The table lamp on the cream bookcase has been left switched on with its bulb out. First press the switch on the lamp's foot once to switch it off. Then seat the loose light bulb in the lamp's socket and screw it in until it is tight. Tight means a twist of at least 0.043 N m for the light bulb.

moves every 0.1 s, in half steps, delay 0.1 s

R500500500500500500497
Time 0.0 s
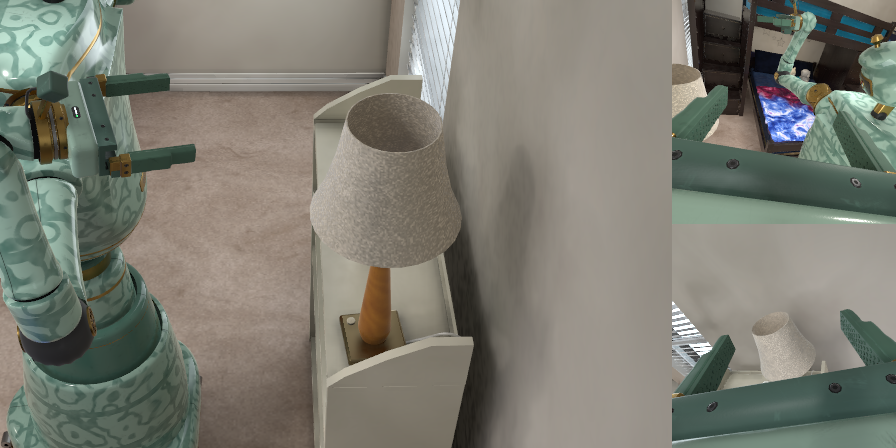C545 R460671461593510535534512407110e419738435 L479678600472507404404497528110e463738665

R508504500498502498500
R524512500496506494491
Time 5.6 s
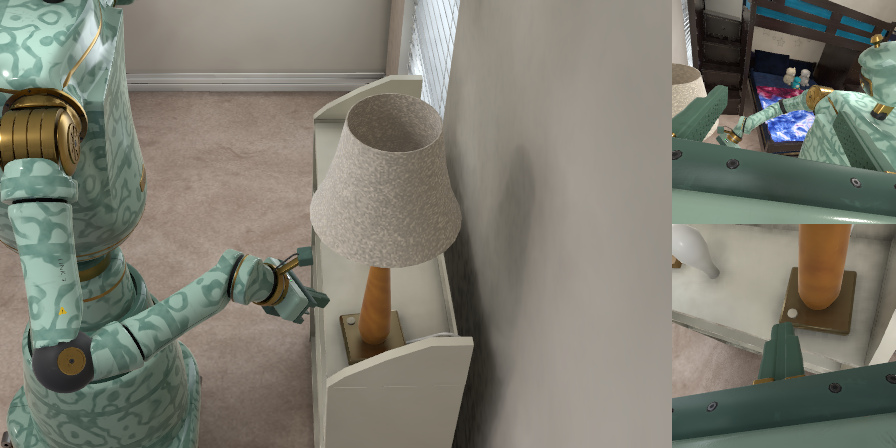C545 R507814514564567537550499414000e412777452 L479678600472507404404497528110e463738665

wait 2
R502498500
hold
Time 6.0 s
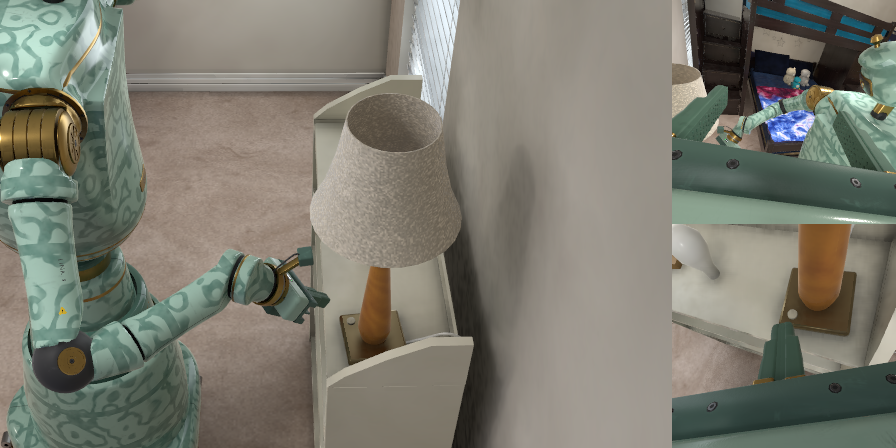C545 R507814514564567537550499414000e412777452 L479678600472507404404497528110e463738665

R500498502
hold
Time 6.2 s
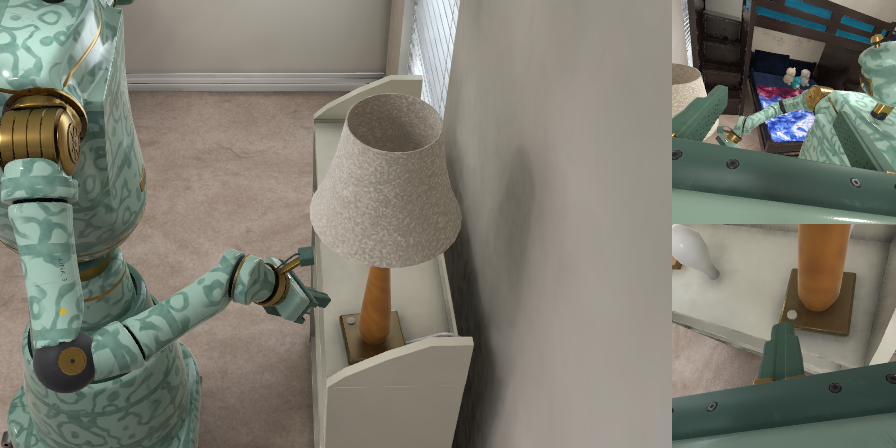C545 R507814515564567537550500414000e412777452 L479678600472507404404497528110e463738665

hold
R508510504500500502500e506512514
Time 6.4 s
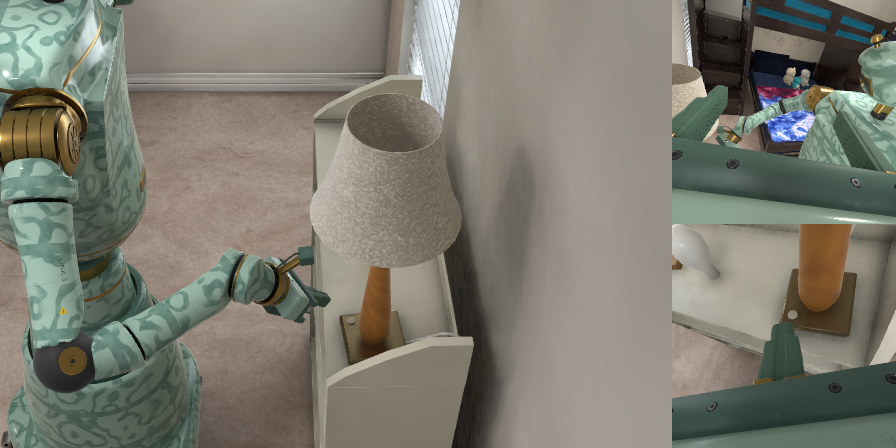C545 R507814515564567537550499414000e412777452 L479678600472507404404497528110e463738665

R520522508498500506500
R530532512496502508500
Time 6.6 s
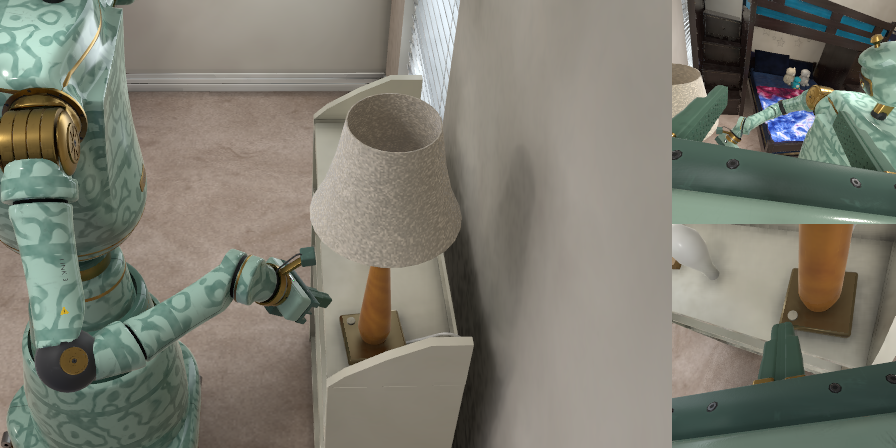C545 R510817516563569536550500413000e414779455 L479678600472507404404497528110e462738665

R534538516494502508500
R536542518494500508500
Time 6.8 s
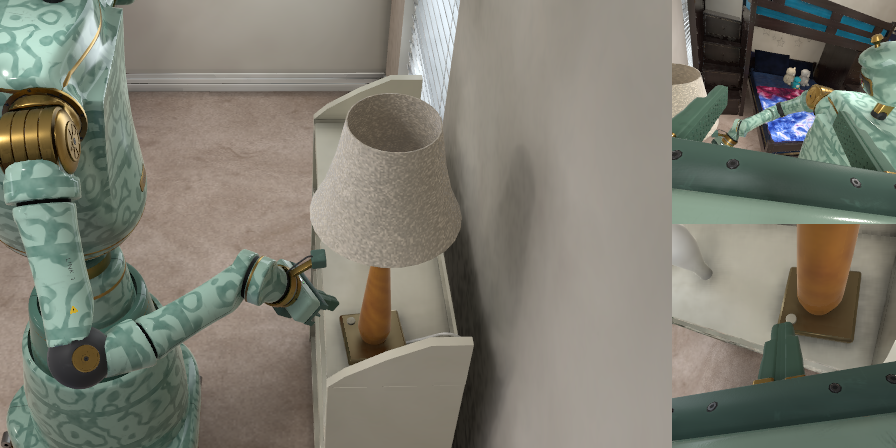C545 R513821517561572535550500413000e418781458 L479678600472507404404497528110e462738665

R536540516494500508500
R528534512496500508500
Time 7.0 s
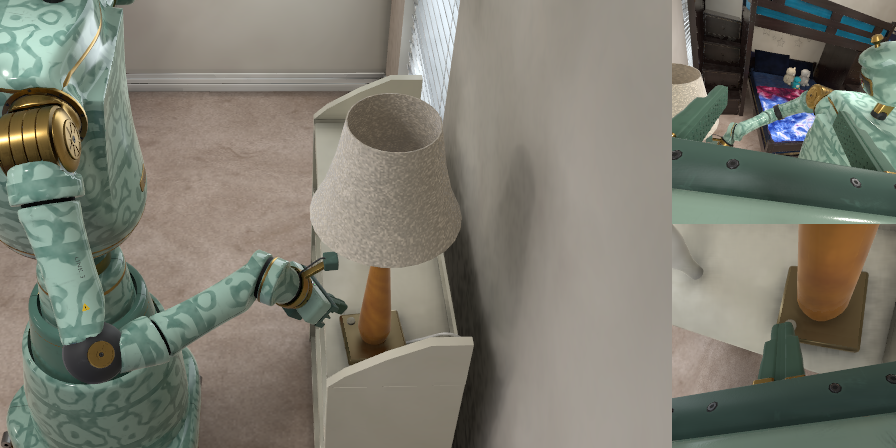C545 R517825519558574533549500413000e422783462 L479678600472507404404497528110e462738665

R520528508496500506500
R512522506
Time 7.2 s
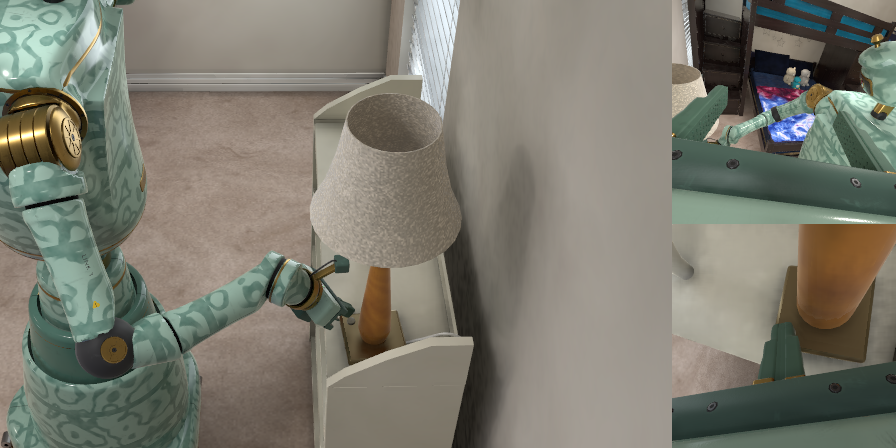C545 R519828520557576532550500413000e425784465 L479678600472507404404497528110e462738665

R506520504
R504518502
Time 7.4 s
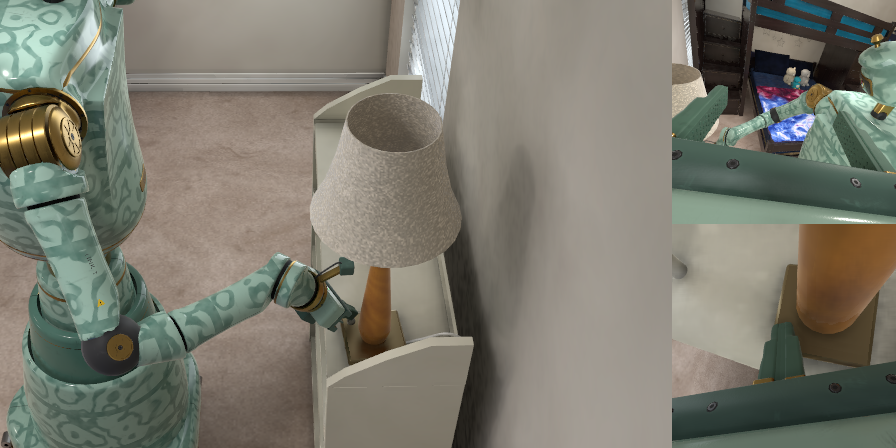C545 R520830520557576532550500413000e426784466 L479678600472507404404497528110e462738665

R502516502
R500508502
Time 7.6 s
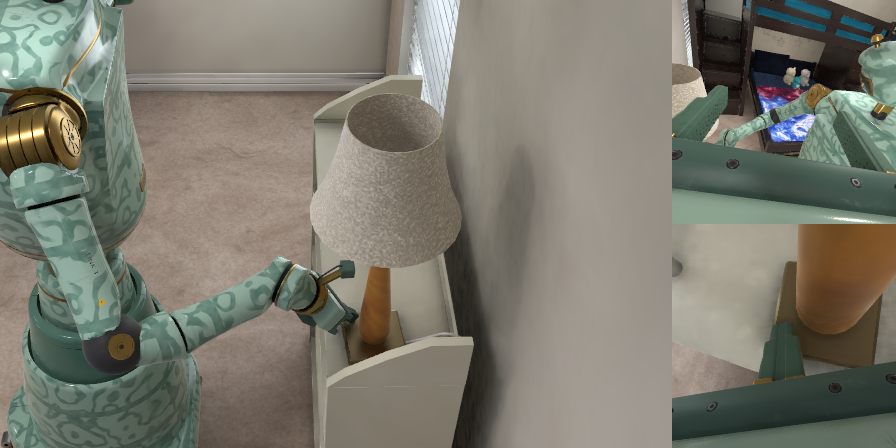C545 R520832520557575532550500413000e426785467 L479678600472507404404497528110e462738665

hold
hold
R496488498e494502498
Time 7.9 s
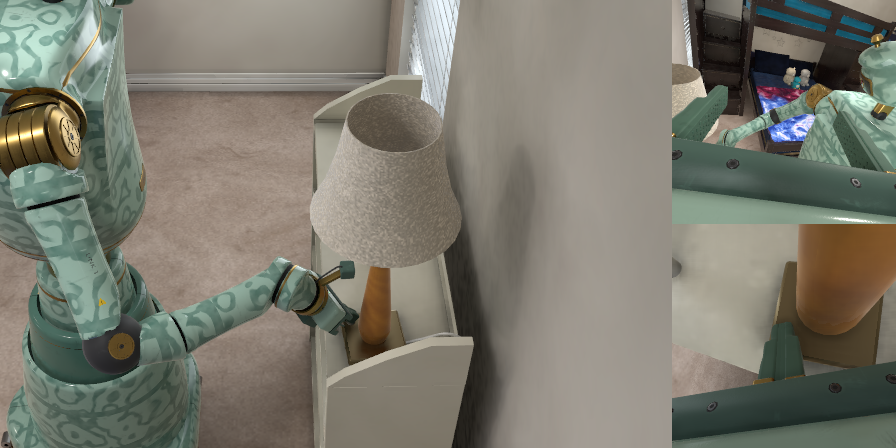C545 R520832520557575532549500413000e426785467 L479678600472507404404497528110e462738665

R488470494
R474450486
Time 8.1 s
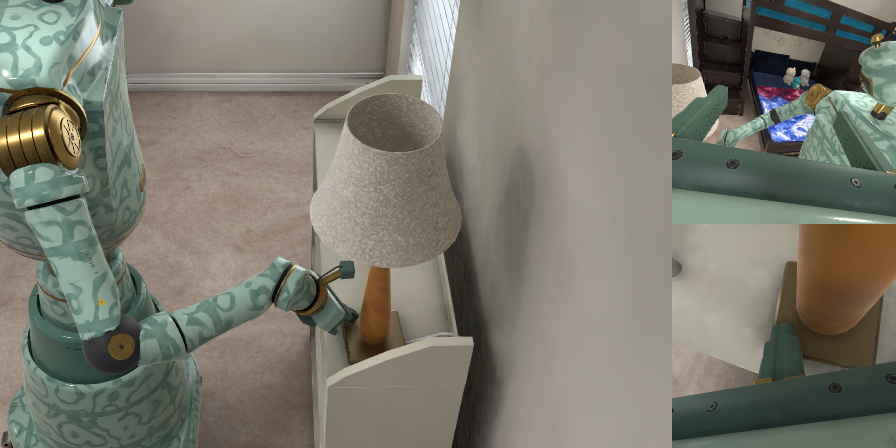C545 R520830520557576532550500413000e425784466 L479678600472507404404497528110e462738665

R462438484500502500519
R466436514498504504500
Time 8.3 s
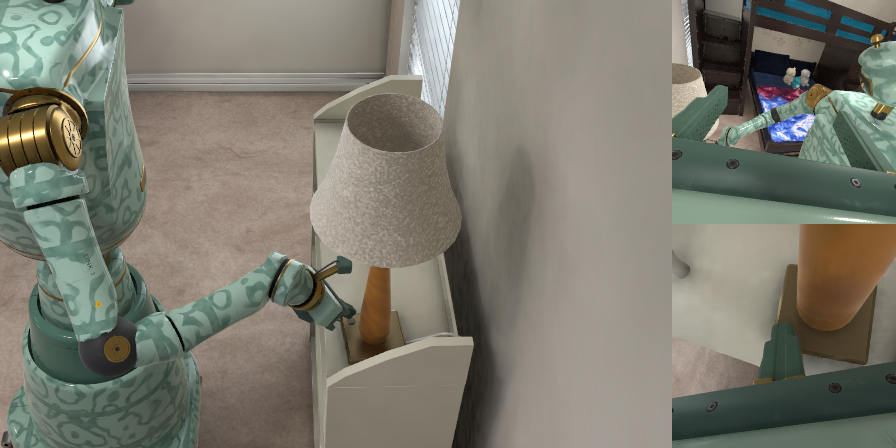C545 R515823518557576532549500413000e423782461 L479678600472507404404497528110e462738665

R480442554496504508540
R501458588494506510500e552524564
